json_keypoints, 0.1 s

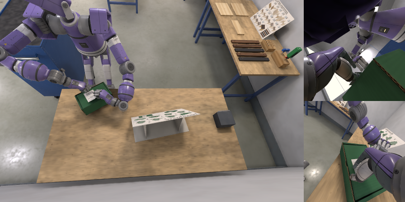R 377 20 96, 1 6 -100, 4 100 6, 10, tips 12 30 124, 15 65 125, 6 44 74, -10 40 66. L 436 117 138, -21 -88 -42, 37 33 -87, 13, tips 16 -26 125, 15 -63 125, 7 -43 74, -10 -40 66. Base. Camera 934 433 1039, -44 9 -89, 4 100 8
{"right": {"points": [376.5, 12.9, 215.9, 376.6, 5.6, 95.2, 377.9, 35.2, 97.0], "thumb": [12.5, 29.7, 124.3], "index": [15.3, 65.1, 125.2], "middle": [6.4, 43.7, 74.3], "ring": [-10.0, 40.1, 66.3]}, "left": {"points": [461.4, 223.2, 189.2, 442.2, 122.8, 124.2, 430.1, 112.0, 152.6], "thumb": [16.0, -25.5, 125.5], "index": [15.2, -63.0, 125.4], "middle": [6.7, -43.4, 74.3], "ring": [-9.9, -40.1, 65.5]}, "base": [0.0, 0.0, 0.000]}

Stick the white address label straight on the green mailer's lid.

{"right": {"points": [376.0, 11.9, 209.9, 375.4, 2.5, 89.3, 376.8, 33.2, 90.8], "thumb": [14.5, 27.4, 124.9], "index": [15.7, 62.0, 124.8], "middle": [6.3, 43.7, 73.9], "ring": [-9.9, 40.2, 66.4]}, "left": {"points": [446.4, 235.4, 202.0, 432.7, 135.5, 135.8, 425.1, 125.8, 156.3], "thumb": [14.2, -33.8, 123.3], "index": [15.7, -62.6, 125.4], "middle": [6.6, -43.3, 74.2], "ring": [-9.8, -40.1, 65.6]}, "base": [0.2, 0.1, 0.000]}
